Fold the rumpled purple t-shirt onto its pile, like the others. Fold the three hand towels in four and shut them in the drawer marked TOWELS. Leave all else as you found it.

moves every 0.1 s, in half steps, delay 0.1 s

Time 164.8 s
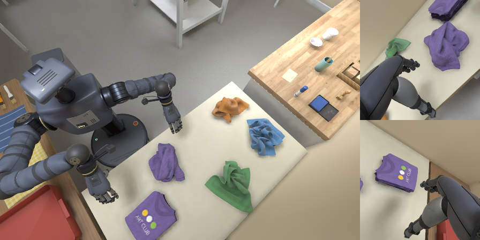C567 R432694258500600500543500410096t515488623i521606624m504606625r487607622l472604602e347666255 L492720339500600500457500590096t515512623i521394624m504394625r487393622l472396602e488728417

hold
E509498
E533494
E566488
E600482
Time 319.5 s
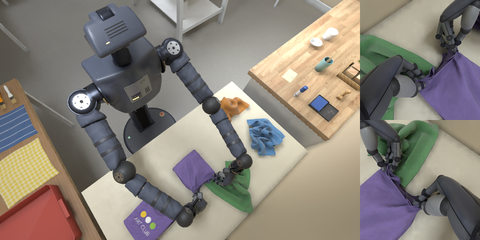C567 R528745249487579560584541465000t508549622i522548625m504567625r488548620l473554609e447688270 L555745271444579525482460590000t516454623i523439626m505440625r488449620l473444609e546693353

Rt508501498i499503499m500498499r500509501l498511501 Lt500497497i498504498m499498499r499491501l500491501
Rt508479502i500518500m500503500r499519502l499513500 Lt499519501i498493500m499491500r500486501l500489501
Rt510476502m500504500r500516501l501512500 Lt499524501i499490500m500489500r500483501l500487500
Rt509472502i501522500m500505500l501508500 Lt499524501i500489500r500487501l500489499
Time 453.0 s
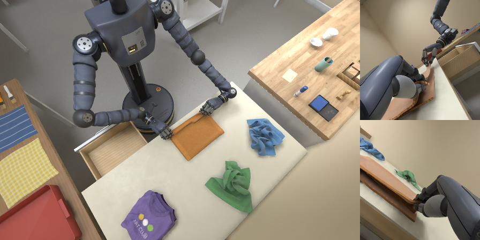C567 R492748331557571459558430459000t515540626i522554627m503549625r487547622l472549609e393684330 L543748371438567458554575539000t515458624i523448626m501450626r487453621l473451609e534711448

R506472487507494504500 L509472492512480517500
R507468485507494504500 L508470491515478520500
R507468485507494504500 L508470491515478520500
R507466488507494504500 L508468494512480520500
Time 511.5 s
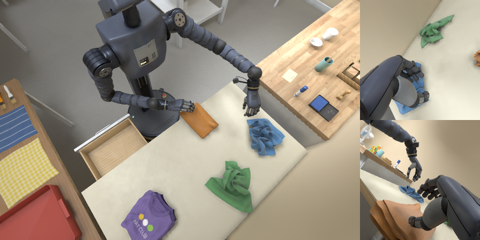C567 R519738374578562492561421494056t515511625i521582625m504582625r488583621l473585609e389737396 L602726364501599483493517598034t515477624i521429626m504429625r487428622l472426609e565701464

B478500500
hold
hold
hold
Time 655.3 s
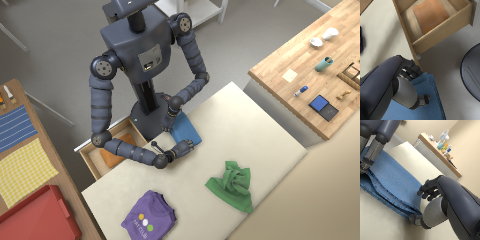C567 R513747312529594519573466559046t515516625i521577625m504577625r488578621l472580609e410702311 L490747350518597518568474569046t515484624i521423625m504422625r488422622l472420609e541722417

R485494487 L483494486
R471488476502500501500 L468488473497500503500e468504473
R466478472504498501500 L466474472490500512500
R471468476506498499500e482480490 L477464481482498519500
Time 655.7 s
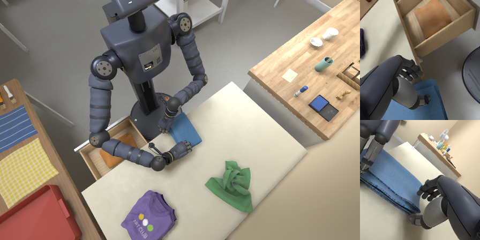C567 R509745309529594519573466559046t515516625i521577625m504577625r488578621l472580609e408701310 L485745347516597517568477569046t515484624i521423625m504422625r488422622l472420609e538722414

R477462481506498499500e482478490 L490456490477498522500
R480462486506498499500 L500454497474498525500
R477464487505504497500 L509456502474498525500
R473466486504508495500 L516460506475498524500
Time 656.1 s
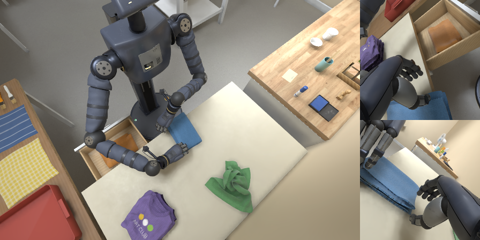C567 R504737305530593524572462558046t515516625i521577625m504577625r488578621l472580609e404697309 L483736344499600499569502572046t515484624i521423625m504422625r488422622l472420609e538724418

R469468487504510495500 L525464508475498524500
R470468489504510495500 L535466511475496524500e505520566
R469470490504510495500 L547468515474496522500e493522572
R468470492504510495500 L551470516475496521500e499516574
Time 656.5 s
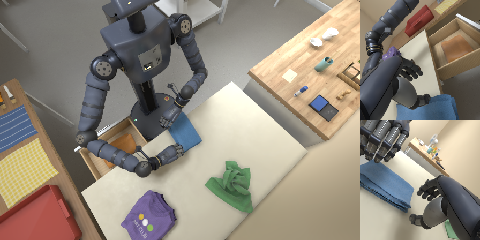C567 R498730302535591524575458552046t515516625i521577625m504577625r488578621l472580609e396694309 L488727345482596480565527571046t515484624i521423625m504422625r488422622l472420609e540728431

R467474493504510495500 L554472519477498522500e510506573
R470478496504510495500 L557474519477496522500
R470480499505514494500 L564474519478490518500
R469482503504518493500 L569472520480484515500
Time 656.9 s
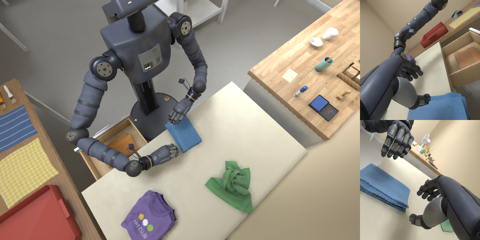C567 R491724301540589523577454544046t515516625i521577625m504577625r488578621l472580609e386691311 L500721348468587462556550566046t515484624i521423625m504422625r488422622l472420609e541730447

R466484506502518491500 L575472523485480511500
R467484509502518491500 L579474524488478508500
R471488510504518493500 L582476523491478505500
R471490513504518493500 L585480523491478505500
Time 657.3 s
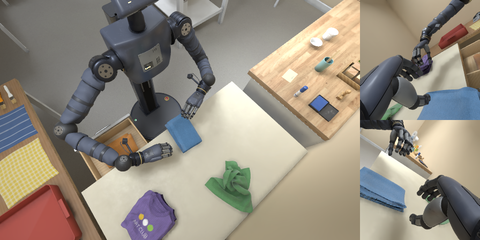C567 R484721302548586519579448532046t515516625i521577625m504577625r488578621l472580609e374686316 L517714353468579448542561567046t515484624i521423625m504422625r488422622l472420609e543729460

R473492514504518493500 L586482524491478505500
R473494517504518493500 L586486524491478505500
R476496519504518493500 L585490523493476505500
R478498521502520491500 L584496520495474503500
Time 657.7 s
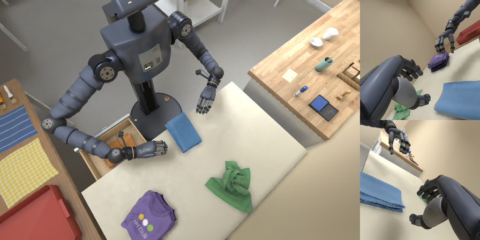C567 R479719305555582514580443520046t515516625i521577625m504577625r488578621l472580609e364679321 L536710358475574438528567568046t515484624i521423625m504422625r488422622l472420609e543726471

R481500523502520491500e463478529 L578498518499470502500
R484502526502520491500e468494533 L574500517503466500500
R486504527499520492500e468506539 L573500516504466498500
R487506528499520492500e470522545 L573500516504466498500
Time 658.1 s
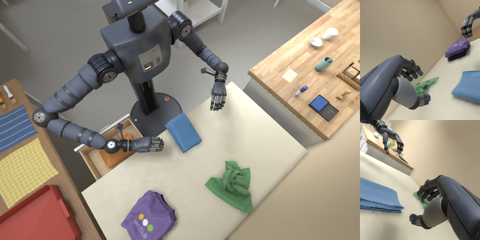C567 R475719310562578506578438507046t515516625i521577625m504577625r488578621l472580609e356674327 L553710361489574433511568573046t515484624i521423625m504422625r488422622l472420609e542725478

R490508528501520493500e472538552 L571500514504466498500
R491508529501520493500e476546558 L568500512504466501500
R494508529501518493500 L562500510504468501500e477520478
R497508526501516493500 L555498509504472498500e468526463
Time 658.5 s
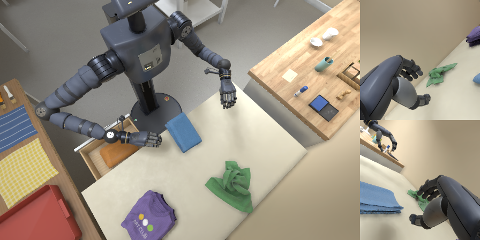C567 R473720315567575496574433496046t515516625i521577625m504577625r488578621l472580609e351681337 L569710364505576435492565575046t515484624i521423625m504422625r488422622l472420609e539726479

R499508520499514494500 L542500506504478498500e471524463
R499506514500510497500 L530500504503484500500e477518471
L516500503e487510484
R500500503 Le495504493
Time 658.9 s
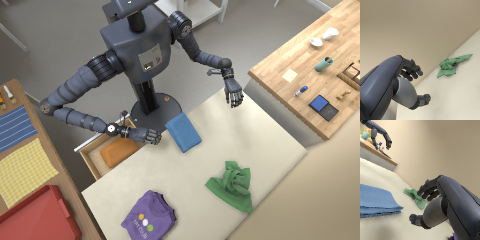C567 R473721319568572490571431489046t515516625i521577625m504577625r488578621l472580609e348687346 L578710366515577438481564575046t515484624i521423625m504422625r488422622l472420609e534731472

hold
hold
L498500499500498500500
Re501514511
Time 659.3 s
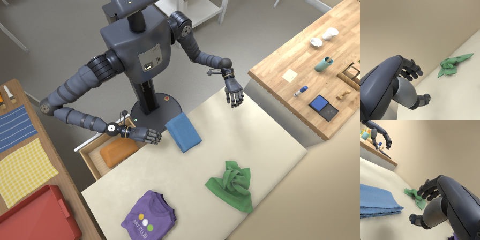C567 R473721319568572490572431489046t515516625i521577625m504577625r488578621l472580609e348687346 L578710366515577438481564575046t515484624i521423625m504422625r488422622l472420609e533731471

hold
Re500518516
hold
Re503524521
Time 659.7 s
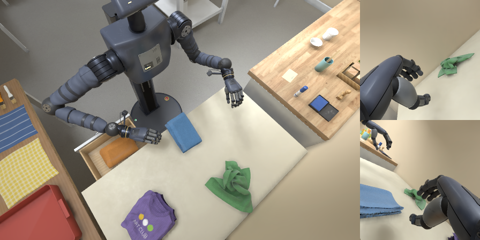C567 R473721319568572490572431489046t515516625i521577625m504577625r488578621l472580609e349690348 L578710366515577438481564574046t515484624i521423625m504422625r488422622l472420609e533732471

Re506532528
Re507538532
Re511544537
R502502504t500496500i500503500m500504500r500504500l500504500e516552547
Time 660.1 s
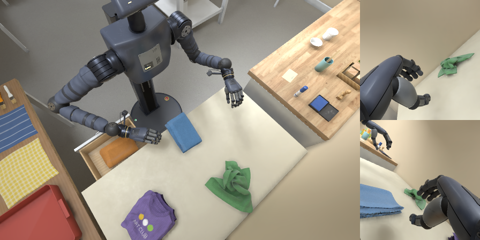C567 R473721319568572490572431489046t515516625i521577625m504577625r488578621l472580609e350696354 L578710366515577438481564575046t515484624i521423625m504422625r488422622l472420609e533732471

R504508517500504497500t500488500i500512500m500512500r500512500l500509500e513544550
R506514531500506497500e505524541
R509524546500510497500l501505500e498510537
R514530555498512496500
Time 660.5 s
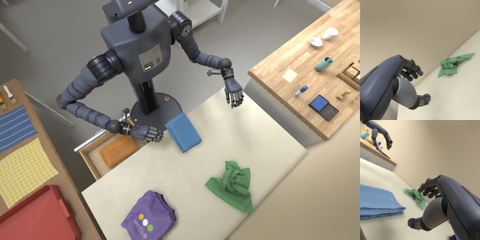C567 R474723324569571487570430487067t515506625i521588625m504588625r488589622l472589609e352705363 L578710366516577438481564575046t515484624i521423625m504422625r488422622l472420609e533732471

R517530558499512494500l500502500
R517530558499512494500
R520532558498512496500
R520532558498512496500
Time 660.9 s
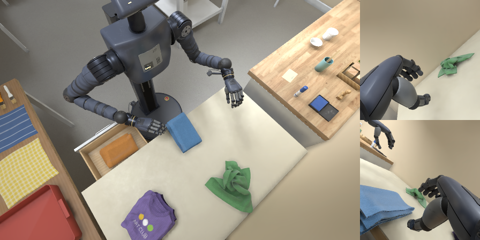C567 R478730336570569480566427481070t515504625i521589625m504589625r488590621l473590609e354710377 L578710366516577438481564575046t515484624i521423625m504422625r488422622l472420609e533732470

R521532556498512496500
R521532556498512496500 L500500500
R521532556498512496500
R521534556498512496500
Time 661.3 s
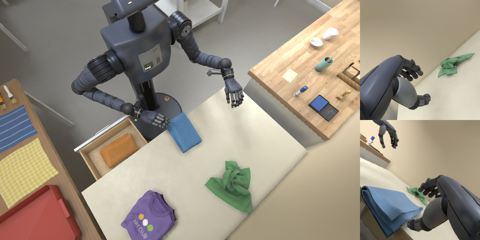C567 R482737348570566472561425476070t515504625i521589625m504589625r488590621l473589609e360714393 L578710366516577438481564575046t515484624i521423625m504422625r488422622l472420609e533732470

R524536553498512493500
R526536550498512493500
R530540543498512496500
R535540536498512496500
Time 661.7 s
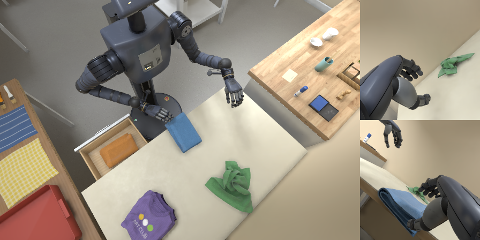C567 R488745359570562465555422471070t515504625i521589625m504589625r488590621l473589609e363717397 L578710366516577438481564575046t515484624i521423625m504422625r488422622l472420609e533732471

R538540526498512499500
R538536513500510500500
R530528504502508501500
R520520501
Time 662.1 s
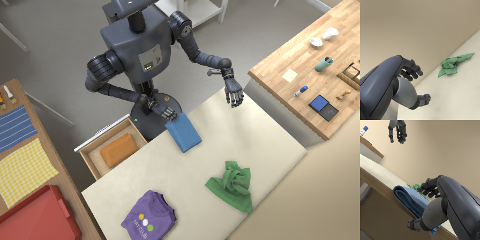C567 R496753363567561458552421468070t515504625i521589625m504589625r488590621l473589609e373722402 L578710366516577438481564575046t515484624i521423625m504422625r488422622l472420609e533732471

R510512500500502500500
hold
R500500500
hold
hold
